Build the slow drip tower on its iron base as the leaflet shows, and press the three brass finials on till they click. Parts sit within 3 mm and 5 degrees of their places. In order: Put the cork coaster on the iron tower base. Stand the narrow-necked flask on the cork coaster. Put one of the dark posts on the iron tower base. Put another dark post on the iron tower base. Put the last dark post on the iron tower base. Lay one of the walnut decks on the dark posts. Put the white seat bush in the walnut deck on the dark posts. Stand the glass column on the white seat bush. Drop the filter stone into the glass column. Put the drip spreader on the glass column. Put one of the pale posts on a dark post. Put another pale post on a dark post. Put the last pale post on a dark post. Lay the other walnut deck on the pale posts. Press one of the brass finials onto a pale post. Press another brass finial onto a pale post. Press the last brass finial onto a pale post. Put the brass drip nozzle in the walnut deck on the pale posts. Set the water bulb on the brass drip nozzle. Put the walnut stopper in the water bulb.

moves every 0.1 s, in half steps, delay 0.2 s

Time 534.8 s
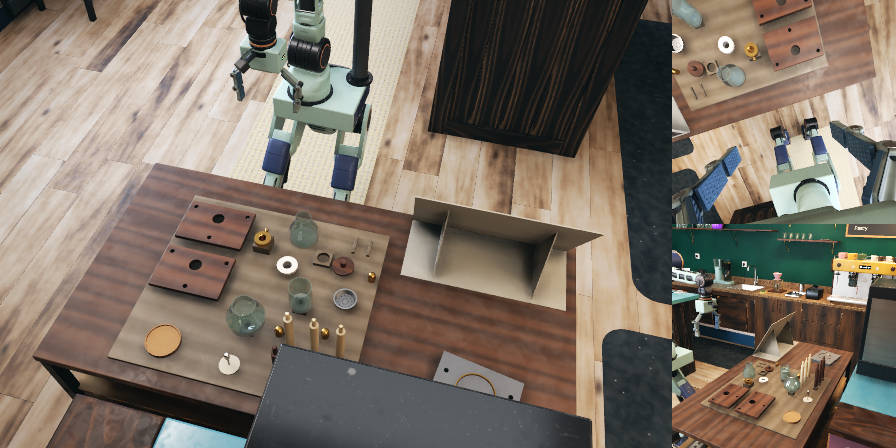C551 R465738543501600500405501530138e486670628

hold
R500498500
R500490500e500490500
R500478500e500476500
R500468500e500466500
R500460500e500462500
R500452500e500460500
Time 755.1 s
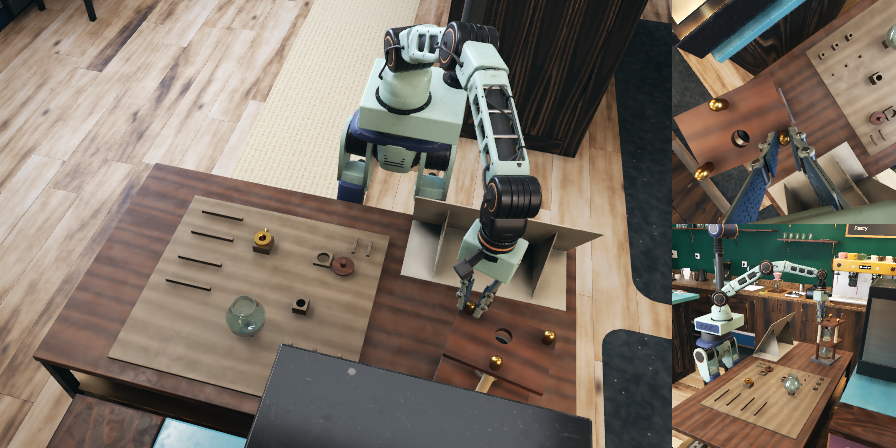C551 R570733395498600493417502556019e567658487

hold
hold
hold
hold
hold
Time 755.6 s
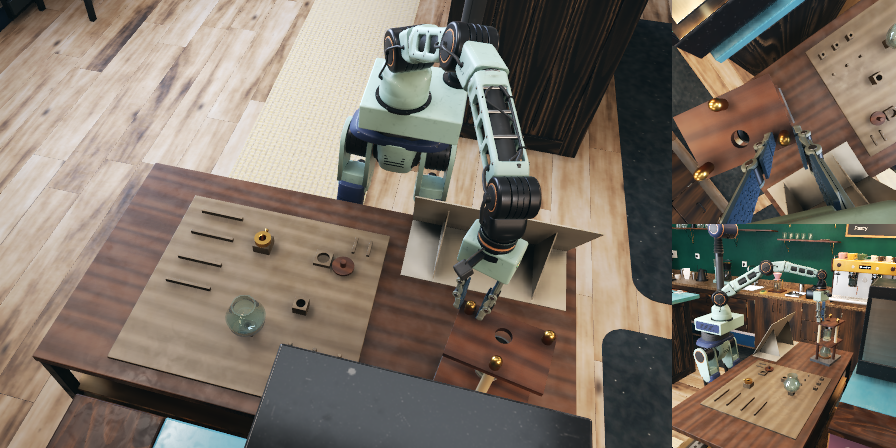C551 R570734395498600493417502556036e567658487

R500488500503500500500
R499474502
R494462505
R488454511500500500528
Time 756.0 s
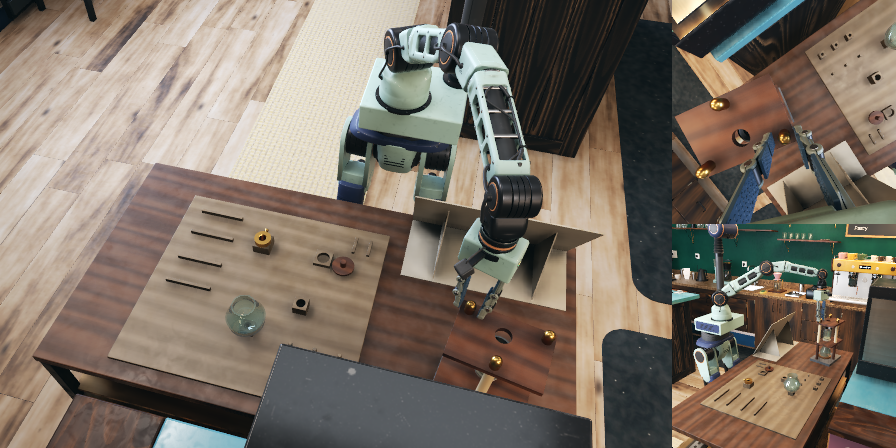C551 R570731395498600495417501556036e566659487

R475464519499498502500
R462484530497494500500
R444502544497490500500
R428512557496490502500
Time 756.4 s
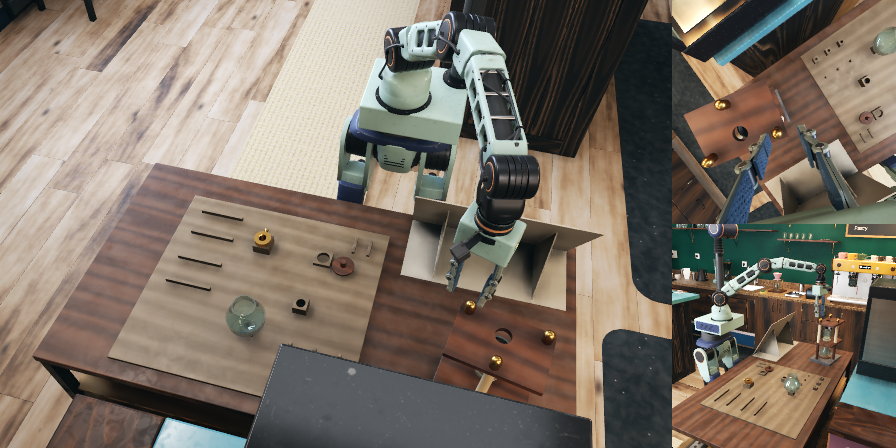C551 R566724398498600494416501554053e565654489

R420518566496490502500
R417518569497488500500
R417518569497488500500
R418520567496488502500
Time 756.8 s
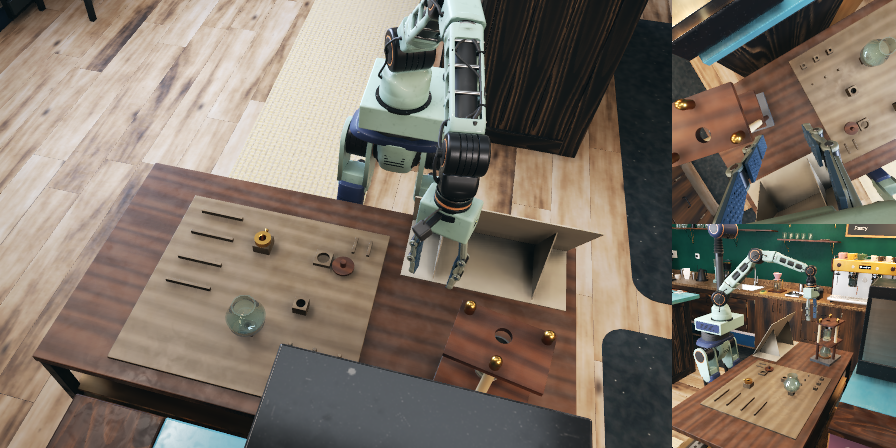C551 R548727413498599489411503546064e558637505

R420522566496488502500
R420524566496490502500
R418530567496490502500
R421532567499488502500
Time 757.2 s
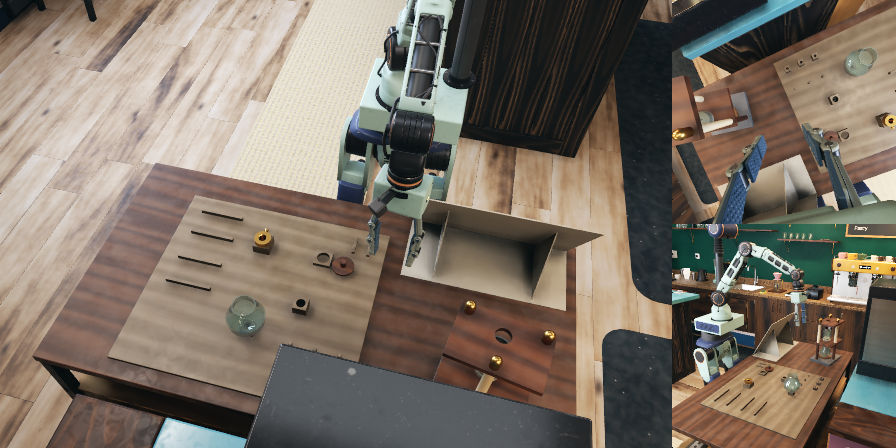C551 R532732426498599485408504539064e552631514

R421534564499488502500
R421538564496488502500
R423540564496488502500
R425542562496488502500
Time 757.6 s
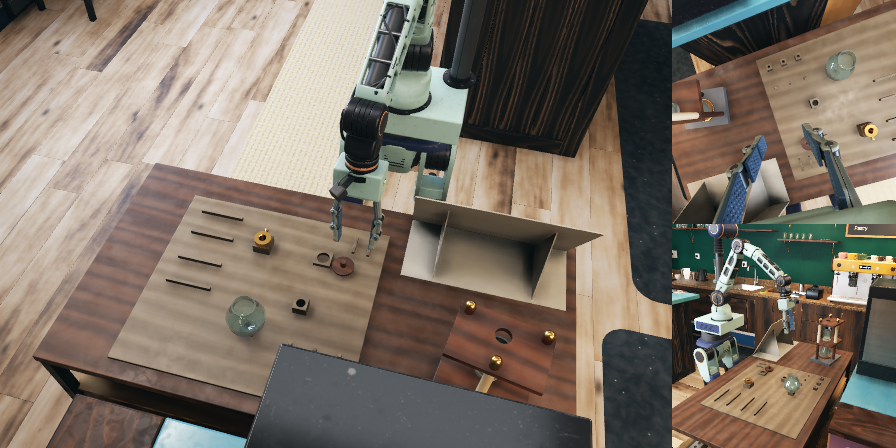C551 R512740442498598481404504529064e544626523

R429546560496488502500
R426550563496488502500
R427550561496488502500
R429552560496488502500
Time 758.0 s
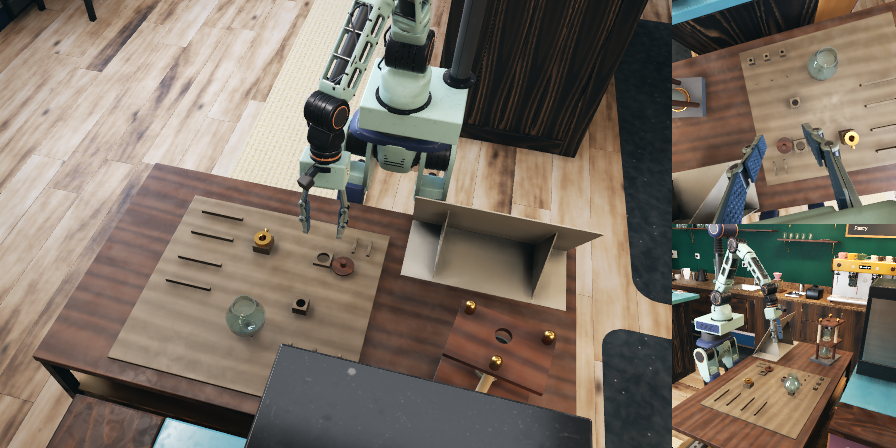C551 R496750455499597477402503520064e535626526

R430554558496488502500
R429556560496490502500
R429556560496490502500e433524504
R429556560496488502500e428528508
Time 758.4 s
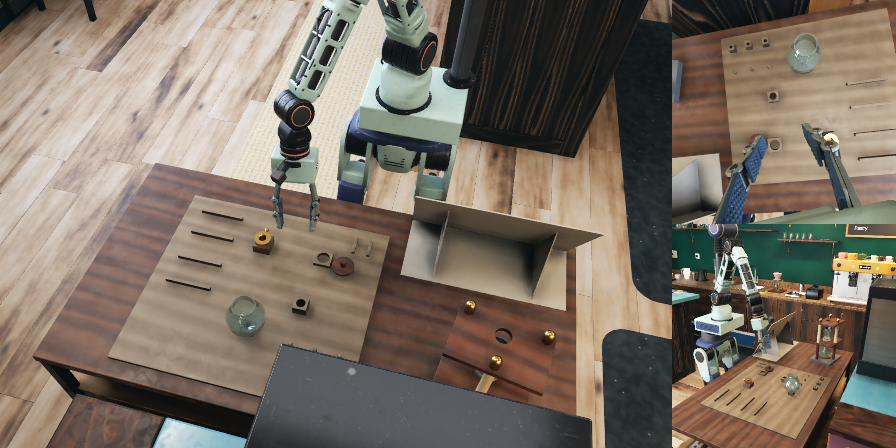C551 R482761467500597474401503512064e526628527

R431558556496486502500
R435560554496488502500
R449568545496492502500
R466570527497494500500
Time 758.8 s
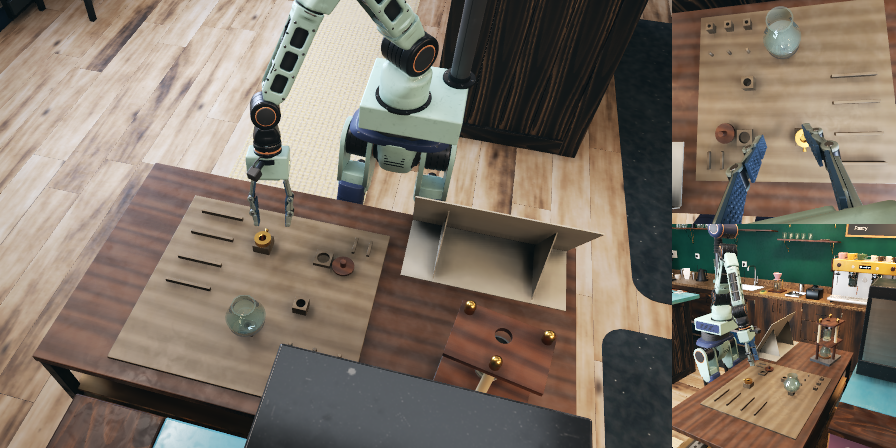C551 R464775481502596471400502502064e505637530

R482554515
R494536505
R500516503
hold
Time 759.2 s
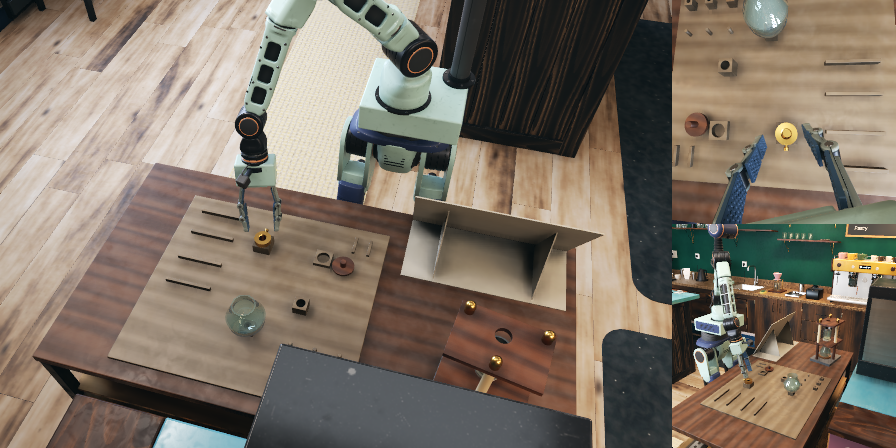C551 R459787485503595470400502499064e493645532

hold
R501500498
hold
hold
hold
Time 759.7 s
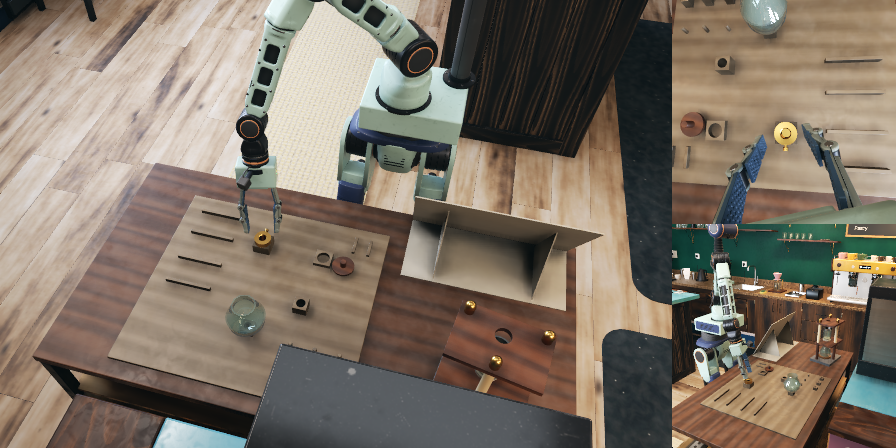C551 R460788485502595470400502499064e493645532

R500510497499500502500
R500520493
R500530493499500502500
R499534494
R498530499
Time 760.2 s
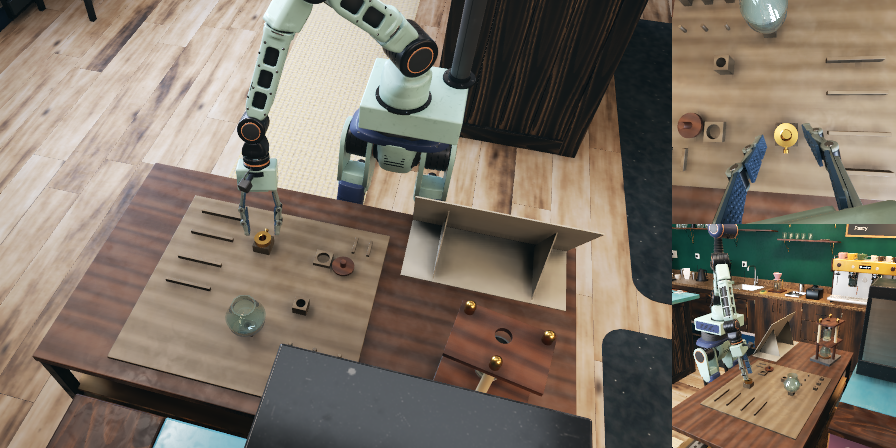C551 R460791484501595469400501499064e490648532

R500522500
R500512500
R500504500
hold
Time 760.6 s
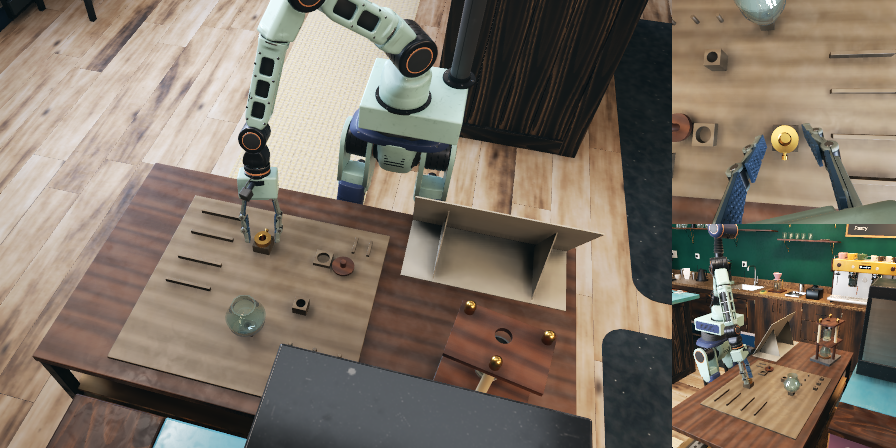C551 R460797483501595469400501499064e486652532

R500498500498500499460
R500500500498500499460
R500500500500500500460
R500500500500500500460
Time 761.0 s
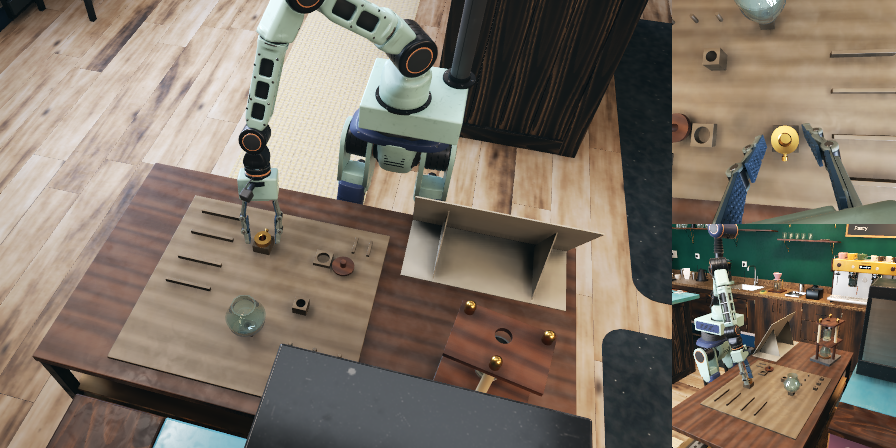C551 R459797483501595468400501499060e486652533

R500500500500500500460
R500500500500500500490
R500500500500500500490
R500500500500500500490
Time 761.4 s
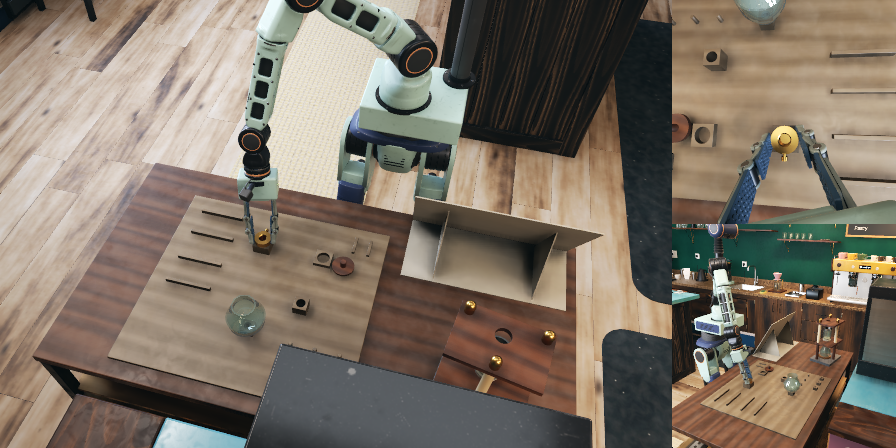C551 R459797483501595468400501499042e486652533

hold
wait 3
R500488500
R500470500
R501444498
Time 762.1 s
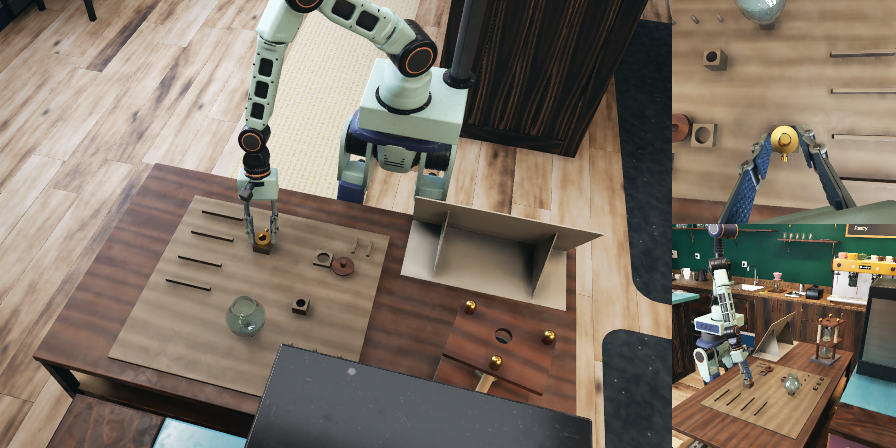C551 R459796483501595468400501499042e486651533

R506422495
R516410487e575440491
R526410477500502500500e579444489
R541418463
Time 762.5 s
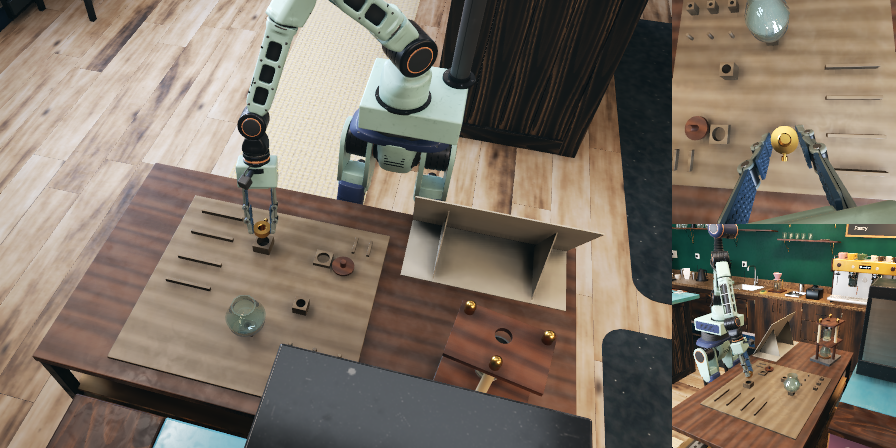C551 R461781482501595468400501499042e498640533

R555426453500502500500
R564436447500504500500
R569442441500504500500
R570446439500502500500
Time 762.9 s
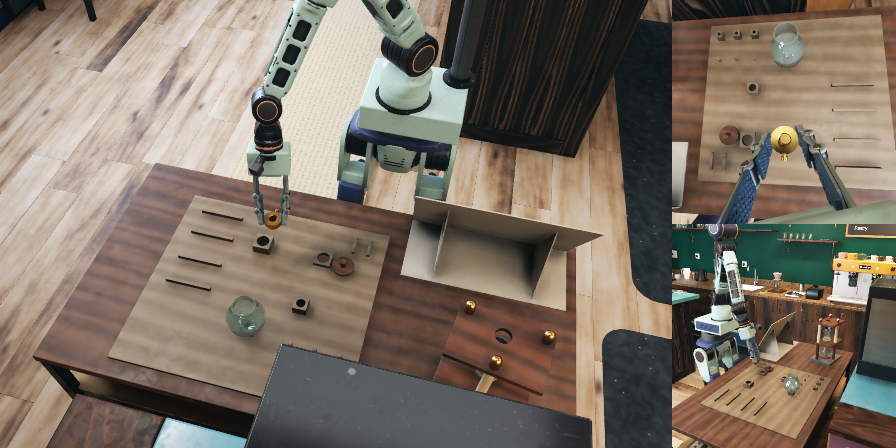C551 R473764473500595468400501502042e516630531

R570446439500502500500
R571446440498504499500
R570448442
R569448441498502499500
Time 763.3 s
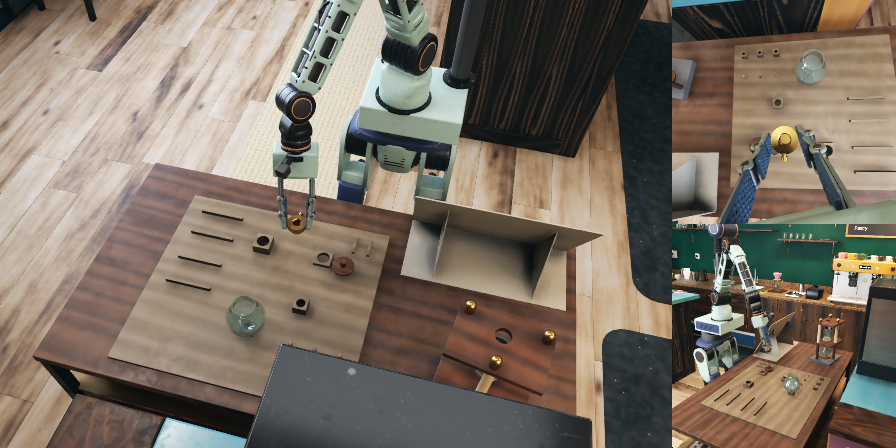C551 R489752459499595468400500504042e530626531

R570448439500504500500
R573450439
R573452439498502499500
R574454437498504499500
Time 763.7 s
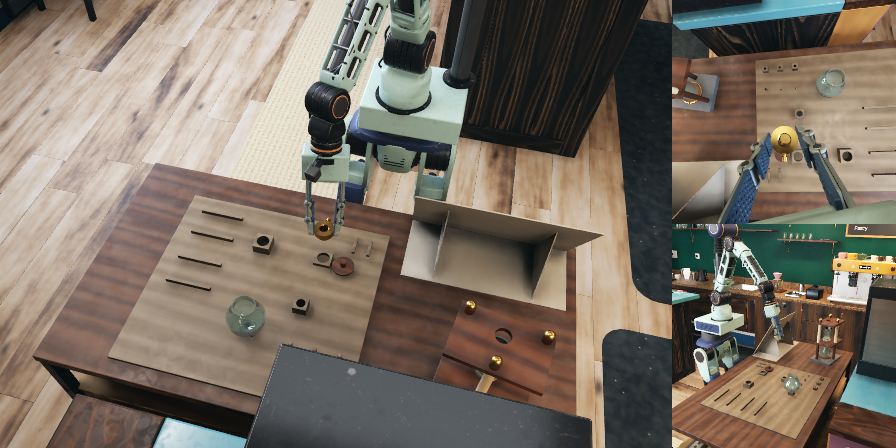C551 R504741446498595469400500506042e539624531

R575456438
R577458436498502499500
R578460435498504499500
R575464435
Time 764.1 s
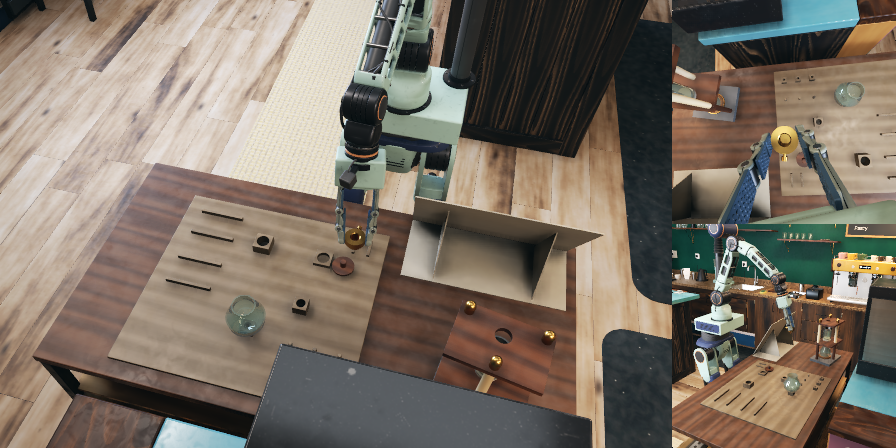C551 R521731433498595469400501508042e545624529

R577466436498502499500
R580468434498502499500
R578468435497502500500
R579470433497504500500
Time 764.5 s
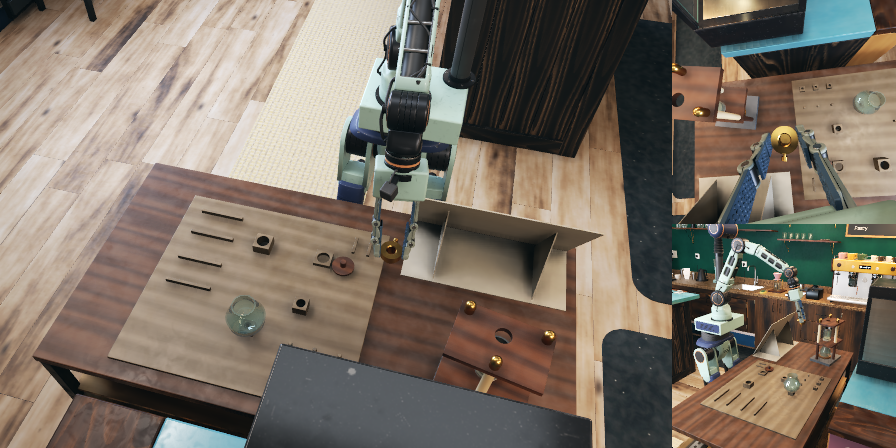C551 R538724419498595469401501511042e550627522

R579474433
R582478433498502499500
R582478433498502499500
R582478433497502500500
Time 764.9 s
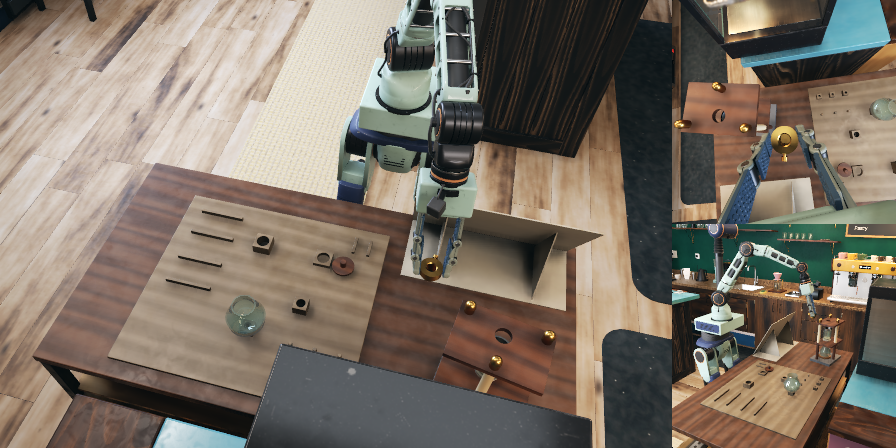C551 R556718404497595469401501513042e556633511

R582478433497504500500
R579484436
R570492442498502499500
R554504455498502499500
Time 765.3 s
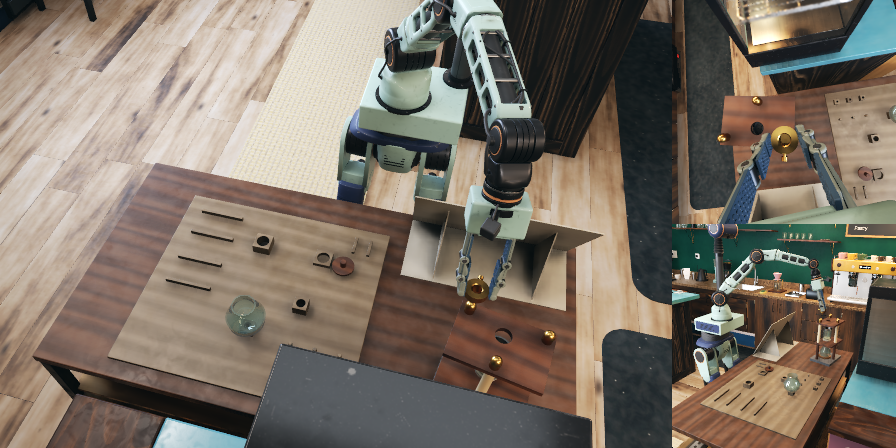C551 R573714390496595469401500516042e564644498

R537516468
R528532478
R522546483
R512544489
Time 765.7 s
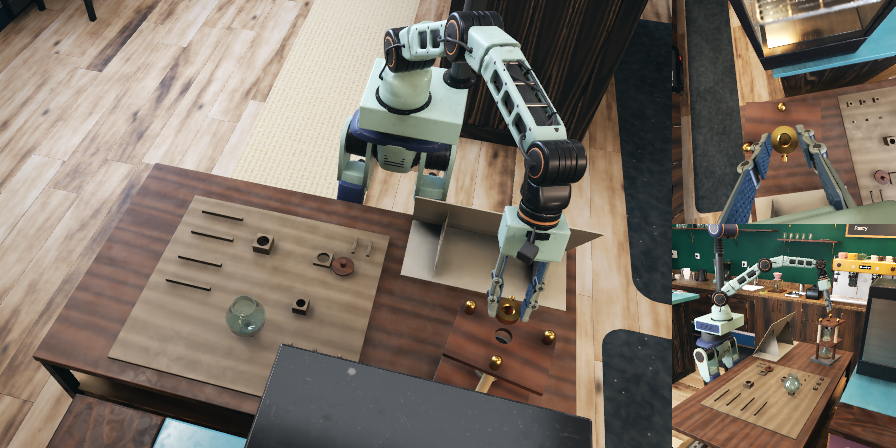C551 R583718382496595469401501517042e569655489

R503532495
R500514500
hold
hold
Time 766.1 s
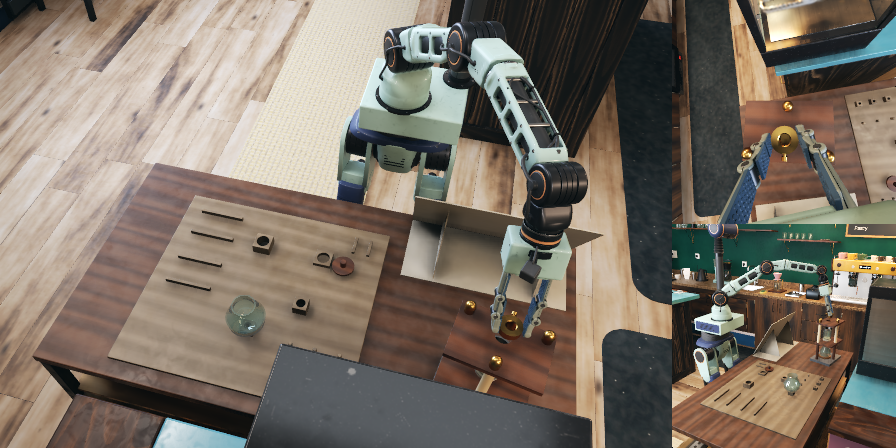C551 R584725380496595469401501517042e570657488

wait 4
R499500502
R499502504497500500500
R501504508496500499500
R500506510496500499500
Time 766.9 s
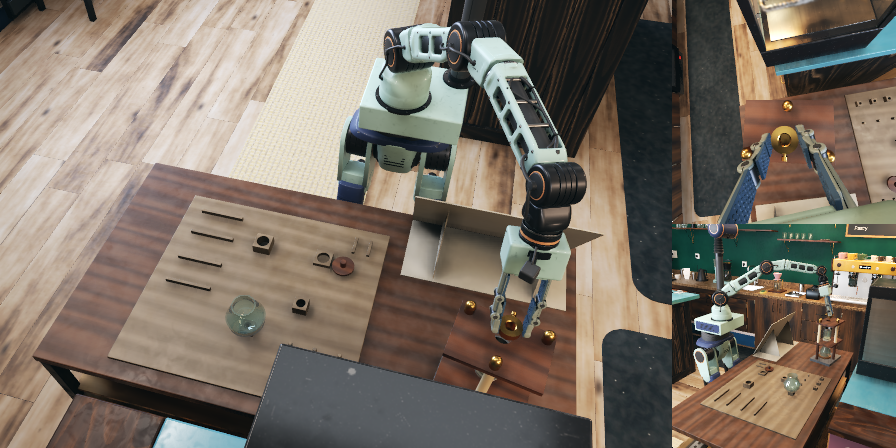C551 R584726381496595469401501517042e570656489

R500508507494500501500
R499510504492500501500
R500508503492500501500
R500508503492500501500
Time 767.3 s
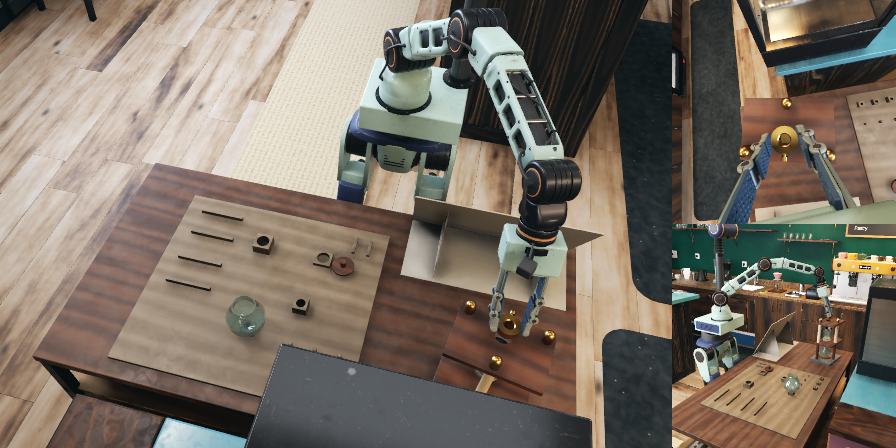C551 R585728382496593464401502517042e571651493

R500508503492500501500
R500508503492500501500
R499508502
R499510502
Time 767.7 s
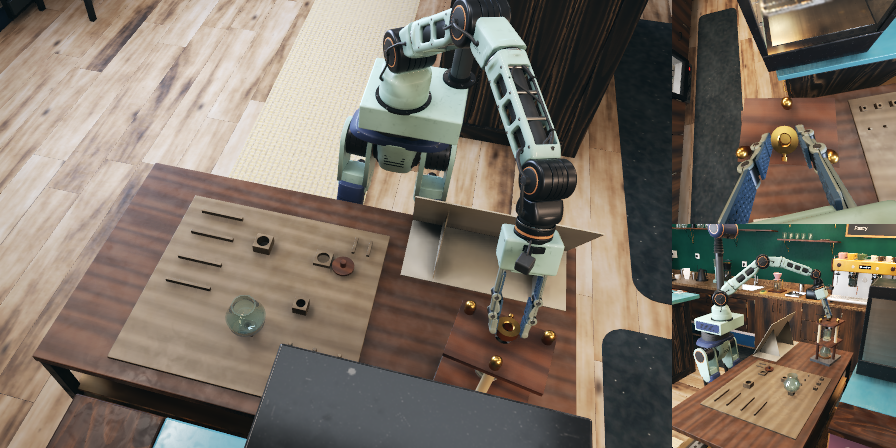C551 R585730383495591458401502517042e572648497

R500510500
R502506501
R499502504
R501502506
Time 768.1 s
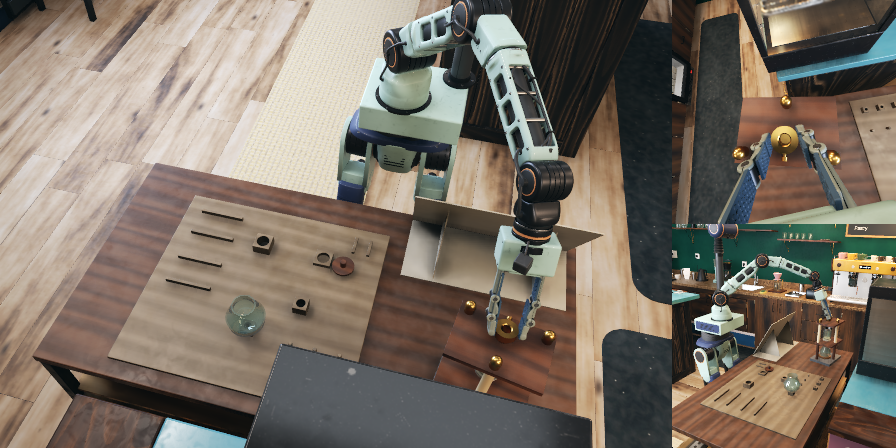C551 R585732383494590457401502517042e572648496

R500502503503500500500
R501502498506500499500
R500504497508500499500
R499504494511500498500
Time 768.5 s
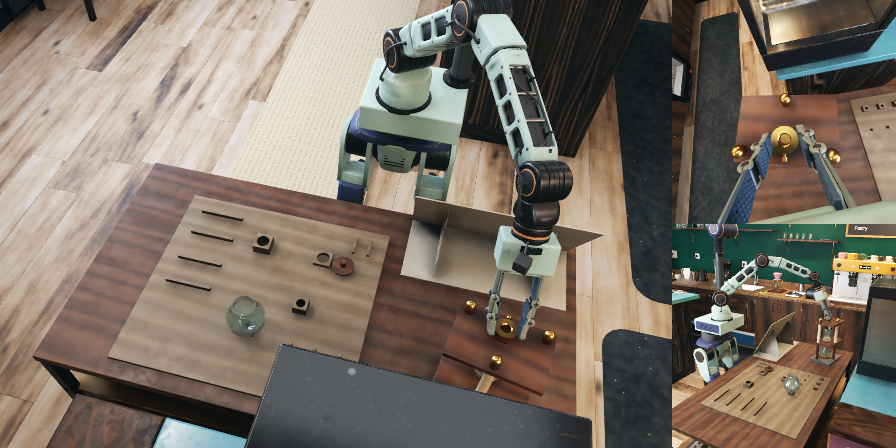C551 R585732383494591458401502517042e572649496

R499504494514500498500
R499506494514500498500
R500506497508500499500
R500504500
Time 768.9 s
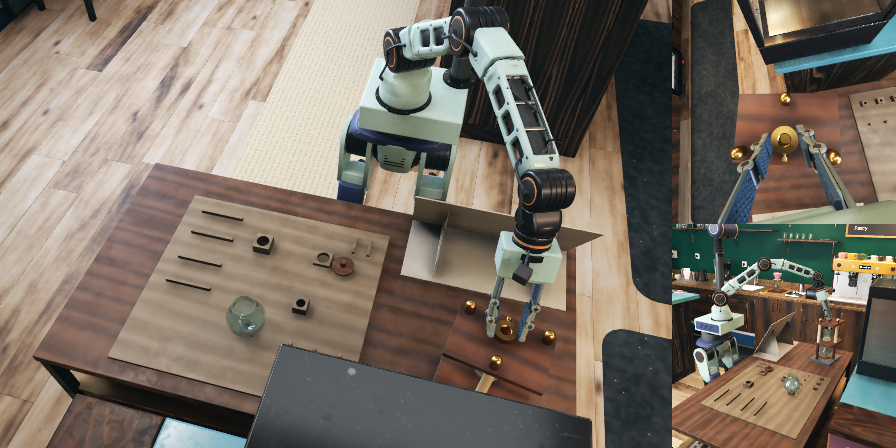C551 R585733382496594467401502517042e570656490

hold
R500502500500500500500
hold
hold
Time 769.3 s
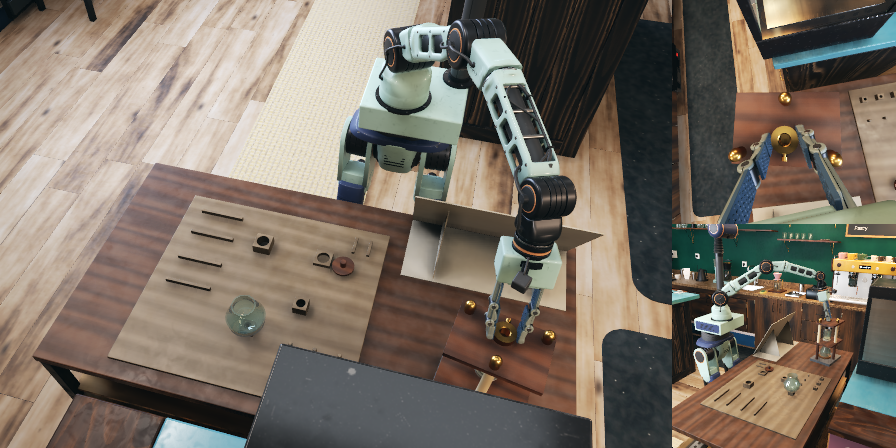C551 R584734382496595469401502517042e570657489

R500502500500500500516
hold
hold
hold
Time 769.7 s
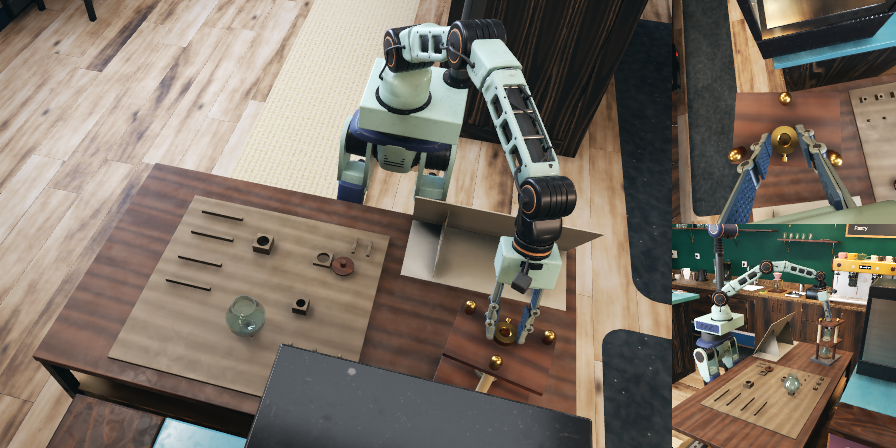C551 R584734382496595470401502517043e570657489

hold
hold
R500488500
R499474502
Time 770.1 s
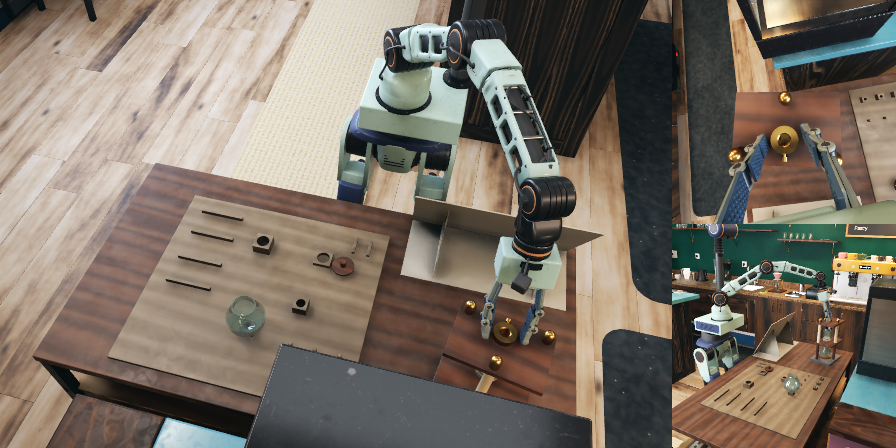C551 R584735382496595470401502517058e570657489

R490462503
R478458507500500500520
R456466513
R436478521500502500500
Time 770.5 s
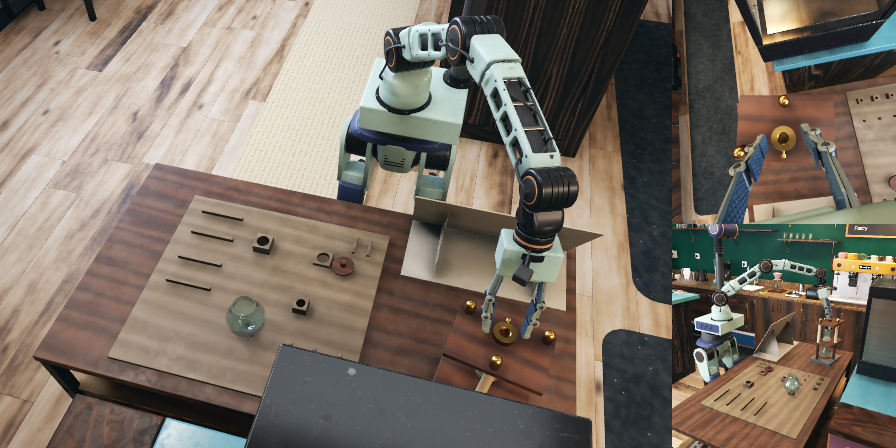C551 R582727383496595470401502517058e569654490

R417486527
R406490529500502500500
R400490530
R399490532500502500500
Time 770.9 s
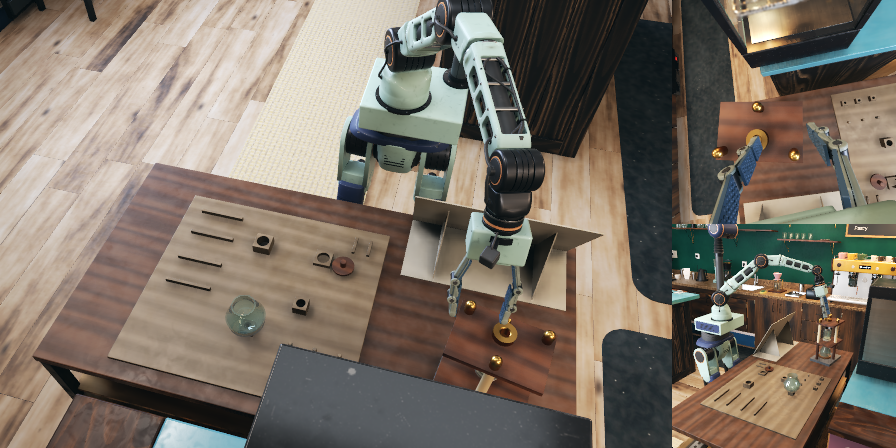C551 R565723388496595469402502518078e561645497

R398494533499502502500
R401498533499502502500
R401504533
R399510532500502500500
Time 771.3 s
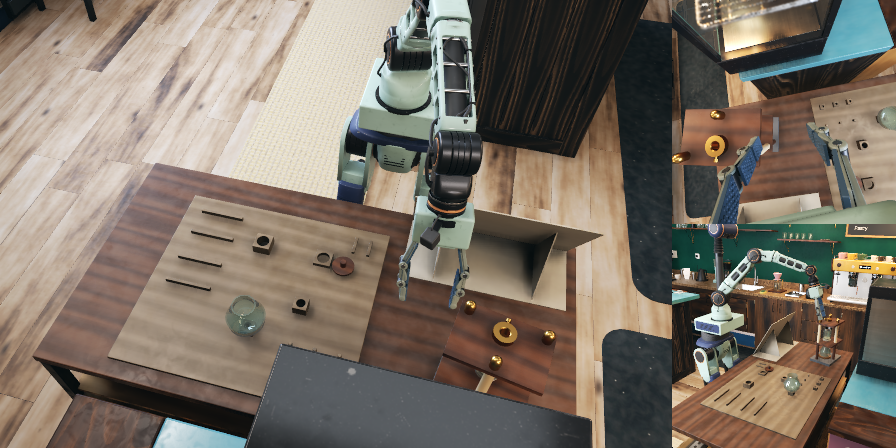C551 R543722395495595468402502519078e551638503

R402516531500504500500
R405520531
R402528531499502502500e471498509
R404534532499502502500e471500506
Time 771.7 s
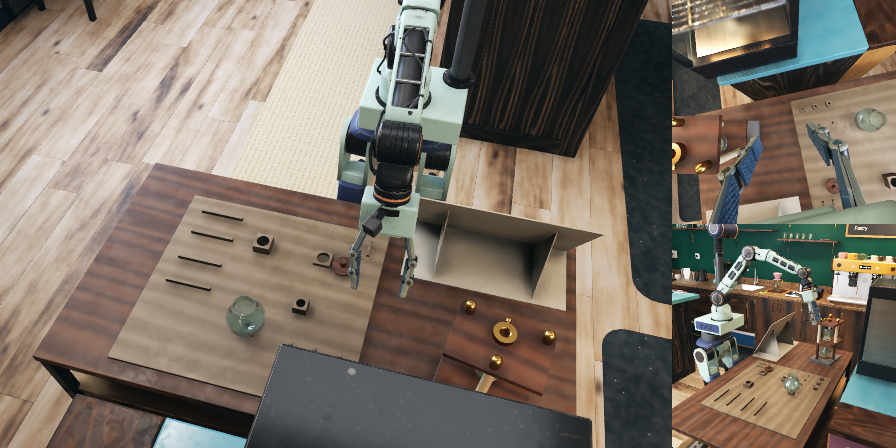C551 R521725402495594467402502521078e543636507

R408540530
R409544529499502502500
R409550529499504502500
R413550529
